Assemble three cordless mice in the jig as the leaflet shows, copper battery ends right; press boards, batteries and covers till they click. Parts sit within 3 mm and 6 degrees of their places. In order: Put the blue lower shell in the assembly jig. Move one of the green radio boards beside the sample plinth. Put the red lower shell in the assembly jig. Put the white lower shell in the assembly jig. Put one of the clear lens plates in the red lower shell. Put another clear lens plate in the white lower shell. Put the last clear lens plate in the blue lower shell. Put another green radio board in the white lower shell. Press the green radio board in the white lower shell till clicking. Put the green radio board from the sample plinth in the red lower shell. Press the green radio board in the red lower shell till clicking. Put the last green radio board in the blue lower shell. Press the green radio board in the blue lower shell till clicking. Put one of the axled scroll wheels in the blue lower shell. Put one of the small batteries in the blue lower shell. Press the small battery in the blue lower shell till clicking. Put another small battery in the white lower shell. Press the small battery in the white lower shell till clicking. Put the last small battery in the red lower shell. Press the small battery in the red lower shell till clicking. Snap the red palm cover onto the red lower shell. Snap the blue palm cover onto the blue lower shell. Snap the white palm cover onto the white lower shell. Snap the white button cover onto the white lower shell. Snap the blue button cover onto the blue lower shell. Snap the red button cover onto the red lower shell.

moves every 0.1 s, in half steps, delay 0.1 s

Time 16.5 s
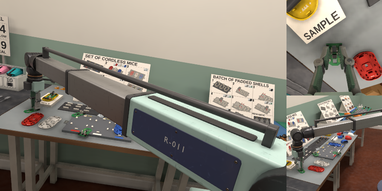C519 R385614479500600500584500446021e403556462

R501478498500498500540
R508466486500488500540
R517464468500476500540
R530474439500458500528
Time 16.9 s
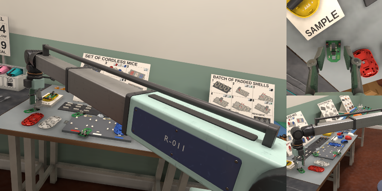C519 R386610477500600500587500452063e404552460

R540488417500442500500
R544498406500434500500
R542502411500438500500
R529504434500454500500
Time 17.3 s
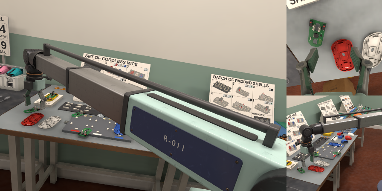C519 R393608462499600500599501486069e412551445

R518506460500472500500
R508506484
hold
hold
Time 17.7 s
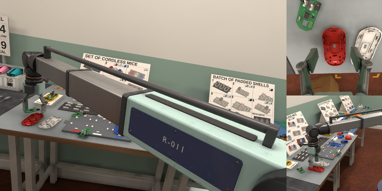C519 R396609457499600500600501498069e415551440

hold
R500508500
R500518500
R500532500
R500538500
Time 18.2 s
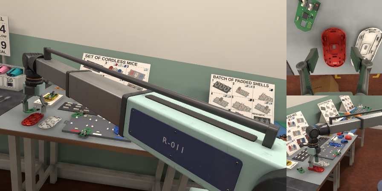C519 R396612457500600500600500498069e415554440

R500536500
R498528499
hold
R500508500501500498477
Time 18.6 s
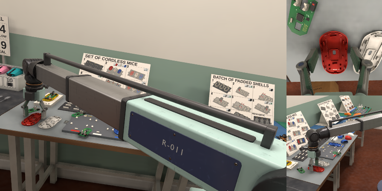C519 R396617457499600500600501498069e414559440

hold
hold
hold
R500498500
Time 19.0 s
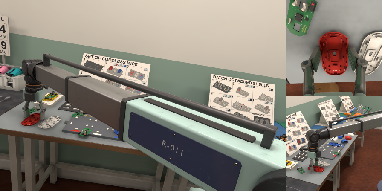C519 R396617457500600500600500498057e414559440

R500488500
R504474500
R519456501
R542446503
R576456508
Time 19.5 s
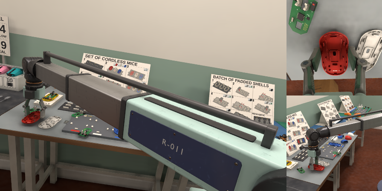C519 R397614457500600500600500498057e415555440

R607474511
R628492512
R636498513
R639500512
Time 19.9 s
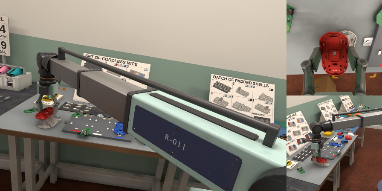C519 R416608459500600500600500498057e436550441

R638500514
R630502513
R613504511
R581508507
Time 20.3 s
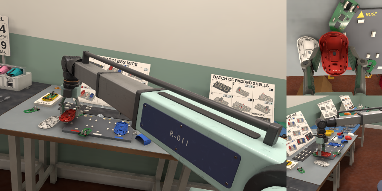C519 R440608461500600500600500498057e457550441

R549510506
R521508502
R508504501
hold
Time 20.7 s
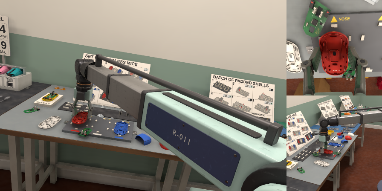C519 R448609462500600500600500498057e463551441

hold
hold
R500508500499500502500
R500516500499500504500
R500522500
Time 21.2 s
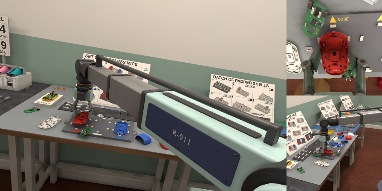C519 R448610462500600500600500498057e463552441

R499522502
R499518502
R500514500
R500508500
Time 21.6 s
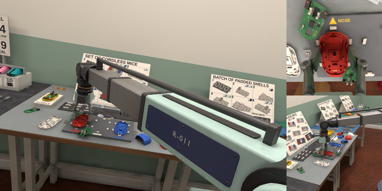C519 R448614462499600500600501498057e464555442

hold
R500502500
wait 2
R500500500500500500510
R500500500500500500508
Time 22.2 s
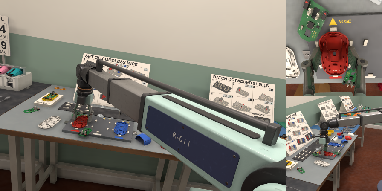C519 R448614462499600500600501498057e464556442

hold
hold
R498492499
R498480499
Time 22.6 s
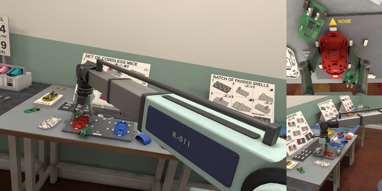C519 R448614462499600500600501498066e464556442

R484468496500502500504
R461466490500506500500
R427472483501510498500
R394484475501512498500
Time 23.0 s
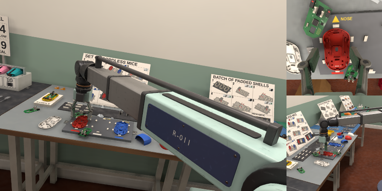C519 R444609461499600500600501496068e459551441

R373494469499514497500
R369500467498514499500
R390504473500512500500
R425508482500508500500
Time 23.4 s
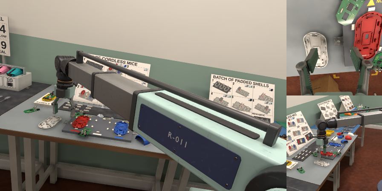C519 R423608456500600500599500488069e438550437

R461508490500506500500
hold
R496502499
R498500499
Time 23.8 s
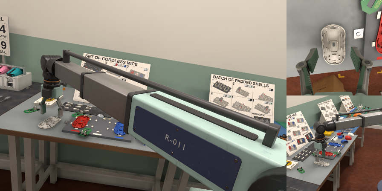C519 R416609454500600500599500484069e433551436

hold
hold
R500508500
R500518500
R500532500
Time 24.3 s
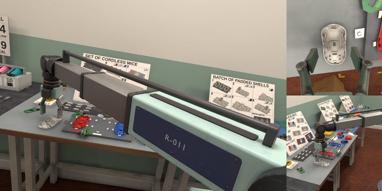C519 R416610454500600500599500484069e433552436

R500538500
R500536500
R500528500
R500516500
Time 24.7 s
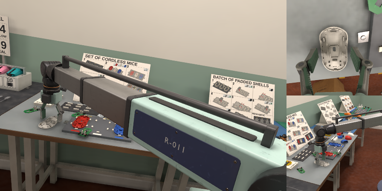C519 R416616454500600500599500484070e433558436

R500506500500500500477
hold
R500500500
hold
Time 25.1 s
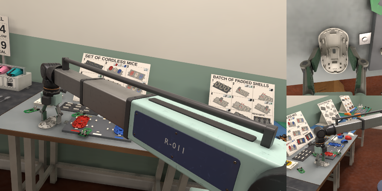C519 R416617454500600500599500484059e433559436

R500498500
R500488500
R504472500
R523454502500498500500
R547444505500496500500
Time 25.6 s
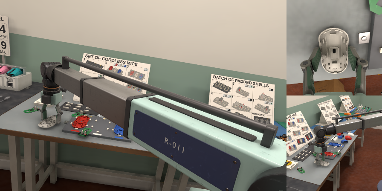C519 R416614454500600500599500484058e434555436

R584456509500494500500
R615474512500492500500
R636494513500492500500
R644498516500490500500
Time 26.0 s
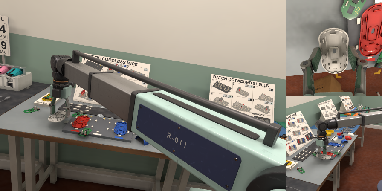C519 R428608455500600500599500487058e445550437

R646500515500490500500
R644500514500490500500
R636502513501490498500
R622506512501492498500
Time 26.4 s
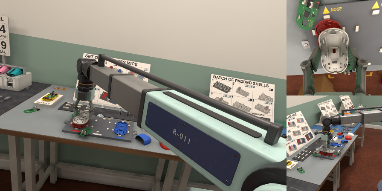C519 R454607458499600500600501493058e469550438

R586510509501494498500
R554510505
R523508502
hold
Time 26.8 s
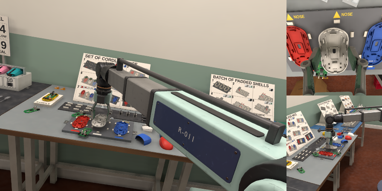C519 R471609459500600500600500497058e485551438

hold
hold
R500508500
R502516501
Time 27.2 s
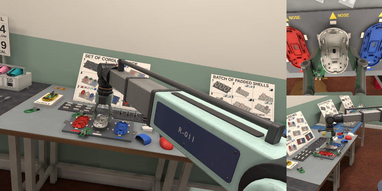C519 R472610459500600500600500497058e485552438

R501522503
R499522502
R500518500
R500514500
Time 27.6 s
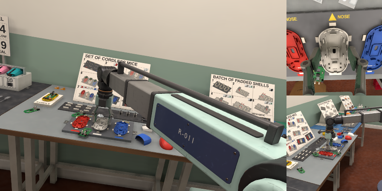C519 R472613460500600500600500497058e485555438

R500508500
R500504500
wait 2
R500502500498500499510
R500502500500500500508
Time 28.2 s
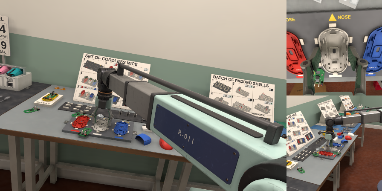C519 R472614460500600500600500497058e485556438

hold
hold
hold
hold
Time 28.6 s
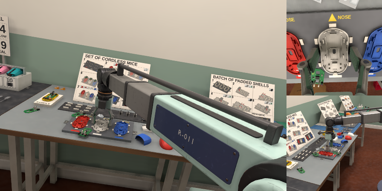C519 R472614460500600500600500497067e485556438

R500492500
R500482500
R499468504500502500460
R498456512504506500460
R492456533513518501460
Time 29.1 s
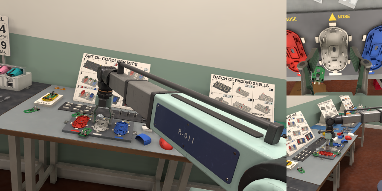C519 R472611460500600500600500497063e485552439

R487470563527532502468
R481488589537546503500
R479498601542552507500
R480502587538546508500
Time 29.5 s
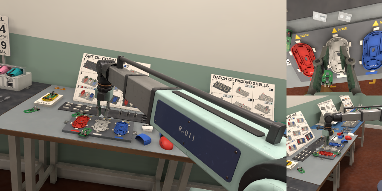C519 R470606471501599516597503477024e482549441

R487504562528532506500
R494506534516518504500
hold
hold
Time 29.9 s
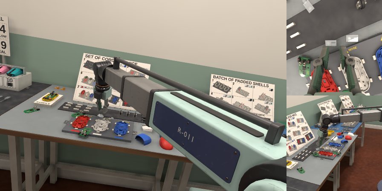C519 R468607482502595531591511460024e480552443

R500500500
hold
hold
R499508502
R500516504
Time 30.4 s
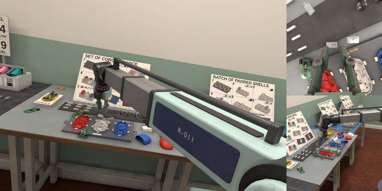C519 R468607482502595531591512460024e480552443

R501528509500502500500
R502534511
R500534511
R501526509
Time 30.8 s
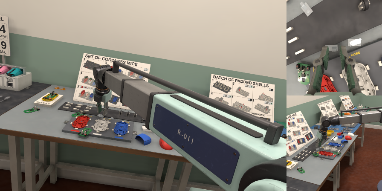C519 R468612483502595531591512459024e480557444

R500514504
R499506502
hold
R500500500500500500476
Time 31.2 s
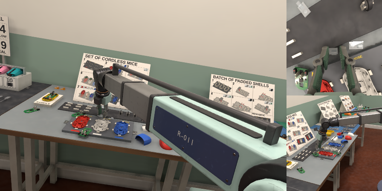C519 R468614484502595531591512459024e480558445

hold
hold
R500500500
hold
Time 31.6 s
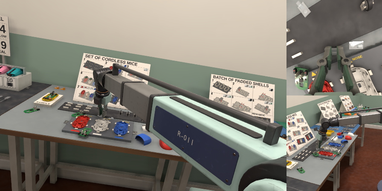C519 R468614484502595531591511459011e480558445

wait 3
R498486499
R497472497500504500500
R490454486496518505500
R482446469489536511500
R464458448483562517500
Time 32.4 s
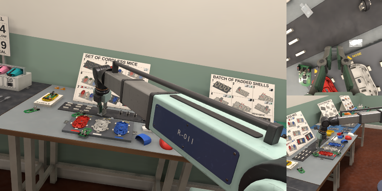C519 R467609483502595530588512454011e478552444

R452478428477584521500
R442496416473600522500
R442500411471606519500
R442500416473602515500
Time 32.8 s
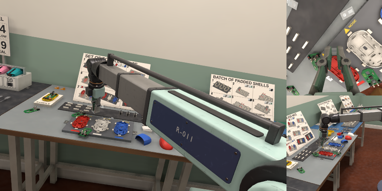C519 R458605470502599516552512416011e470548440

R447502424475592510500
R463506445481568506500
R479508466489544502500
R490508486
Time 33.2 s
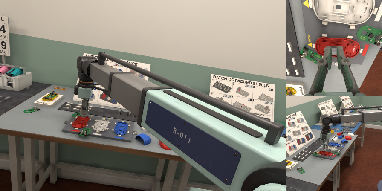C519 R450605458500600501503501400011e465548437

R496504494497508501500
R498502499
hold
hold
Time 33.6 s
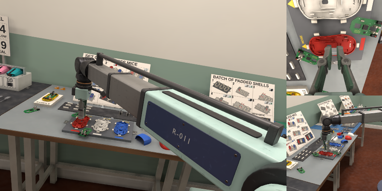C519 R449606457500600500497500400011e464549437

R500508500
R502516501500498500500
R500524500
R500526500
